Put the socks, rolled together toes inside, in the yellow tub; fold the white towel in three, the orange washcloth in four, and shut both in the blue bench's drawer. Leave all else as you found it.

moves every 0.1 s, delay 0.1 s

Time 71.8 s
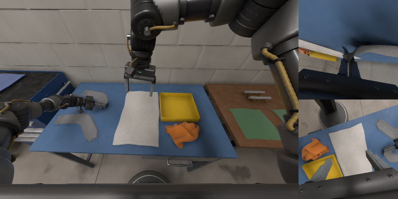C548 R489579332485598487402487515089e559502318 L408655379575558532461500592005e369576299 E500548

R512508501485514515460 L493475476500497499500
R510507502485514515460 L485485468500494499500e471481465
R511507503485515515460 L481493461500493500500
R513506503485515515469 L479497456500492500500
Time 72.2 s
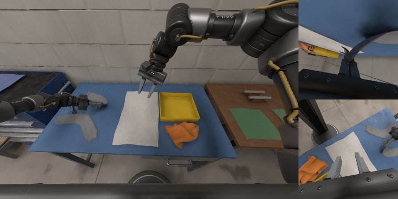C548 R494583333460587472413472540031e580518324 L405643369573558536456500590003e357565288 E500548

R514506503486514515500 L480498456500492500500
R514506504486514514500 L481500457500491499500
R514507505485515515500 L482502459500492499500
R513506505485515515500 L488505463500494500500
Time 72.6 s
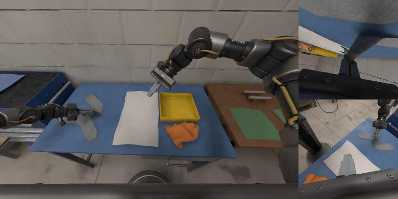C548 R500585335436569467431466564000e599537324 L396643351568558545445500584003e346562267 E500548

R513505505485514515500 L497509469499496500500
R514506506485514515500e532548480 L505514475
R514506507485515515500e529549478 L510517480
R514506507485515515500 L513519482
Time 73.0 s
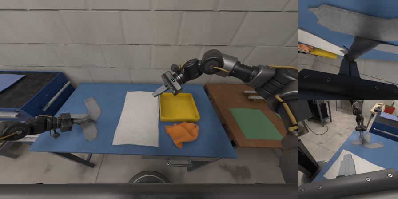C548 R505588337416545470454470584000e615557317 L394647337565558549440500580003e343561256 E500548

R514506507486515515500 L513519482
R515506507486515515500 L514519482
R515505507485515515500 L514519482
R515505508485514515500 L513519482
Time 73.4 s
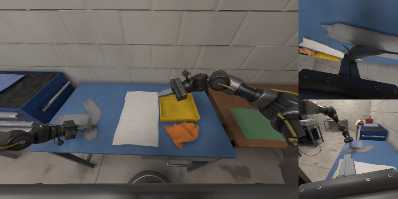C548 R512590341403520484480483597000e626575305 L400655329565558549440500580003e343564256 E500548

R515506508486513514500 L513518483
R509504504492509509500 L508511490
R503501501 L502504496
hold
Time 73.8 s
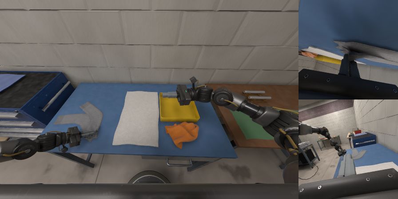C548 R517592343400501500500500600000e631587294 L405662323565558549440500580003e344568257 E500548

hold
hold
hold
hold
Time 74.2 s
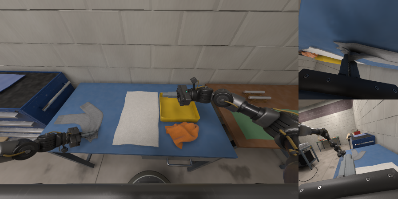C548 R518592344400500500500500600000e632587294 L405662322565558549440500580003e344568257 E500548

L500500500500500500540
L500501500500500500540
L500502500500500500540
L500502500500500500533
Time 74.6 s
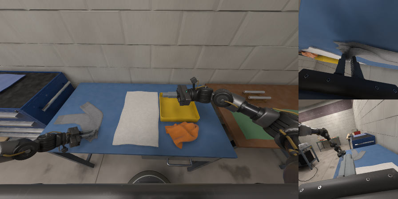C548 R517592344400500500500500600000e631587294 L405662323565558549440500580022e344568257 E500548

L501503500
L501504499
L500506499
L500507500
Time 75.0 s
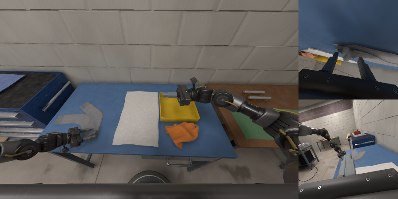C548 R517592344400500500500500600000e631587294 L405663323565558549440500580055e344569258 E500548

hold
L500502500
hold
hold
hold
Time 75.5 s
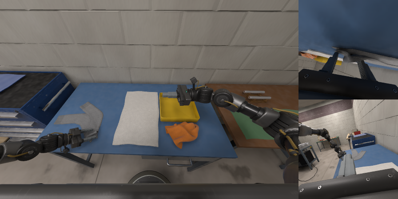C548 R517592344400500500500500600000e631587294 L405665323565557549440500580055e345570259 E500548

L500502499500500500490
L500502499500500500490
L500502500499500500490
L500502500499500500490
L500502499499500500490
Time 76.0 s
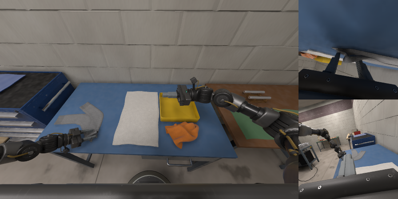C548 R517592344400500500500500600000e631587294 L405665323565557550440499580045e345570259 E500548

L500502499499500500490
L500502499499500500490
L500502499499500500490
L500502499499500500490
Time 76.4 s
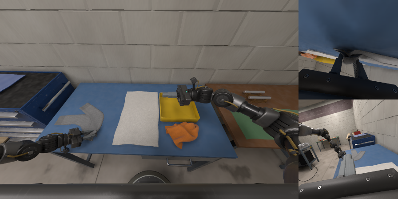C548 R517592344400500500500500600000e631587294 L405665323565557550440500580026e345570259 E500548

L500502499499500500490
L500502499499500500492
L500502499499500500492
hold
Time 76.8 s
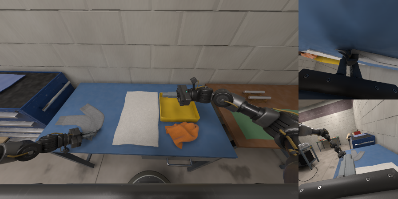C548 R517592344400500500500500600000e631587294 L405665323566557550440500580008e345570259 E500548

hold
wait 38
L500487499
L501471499
L504460502501504498495
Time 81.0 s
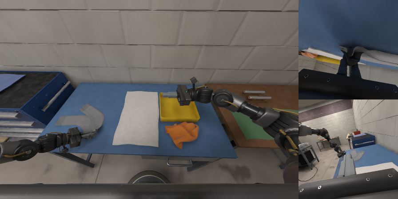C548 R517592343400500500500500600000e632587294 L405661322565557549439500580007e344569257 E500548

L509455503502508494500
L514452504503513490500
L518450505504517486500
L520449507505519485500
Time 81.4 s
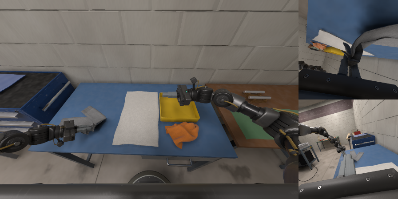C548 R517592344400500500500500600000e631587294 L409642324577548541451503587005e342561252 E500548

L520447507506520484500e502495515
L520447505505520484500e503494518
L520447505505520484500
L519447505505520484500
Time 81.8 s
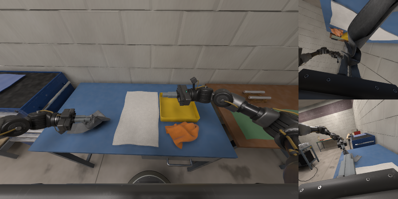C548 R517592344400500500500500600000e631587294 L418619326595526519479504598005e343559256 E500548

L516451504505518485500
L510469502503512490500
hold
hold
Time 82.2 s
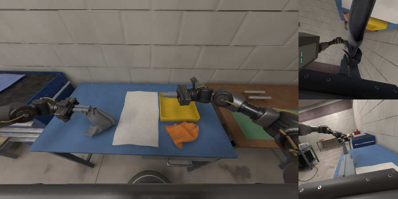C548 R517592343400500500500500600000e631587294 L423602327600509499501500600005e345559264 E500548

hold
hold
hold
hold
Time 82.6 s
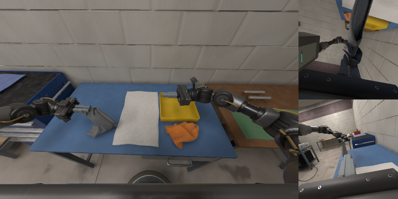C548 R517592344400500500500500600000e632587294 L423603328600509499501500600005e345559265 E500548

hold
hold
hold
hold
hold
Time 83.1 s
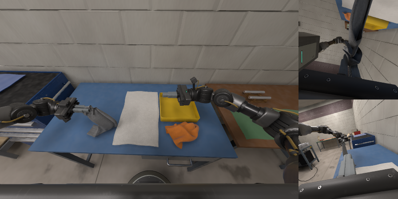C548 R517592344400500500500500600000e632587294 L423603328600509500500500600005e345559265 E500548

R491500497 L515490508482499498500
R483499494 L529481516464499497500
R479499494 L535478519457499496500
R480499494 L534479519457498496500
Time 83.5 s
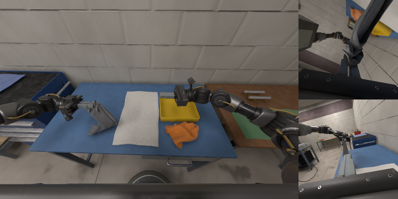C548 R513592342400500500500500600000e630588296 L431598332600505498500533594005e346561269 E500548

R479499493 L534478519456497497500
R480498492 L533478518456498498500e510503521
R479498492 L534478518456499499500e511502522
R480499494 L533479519457499500500e512503522
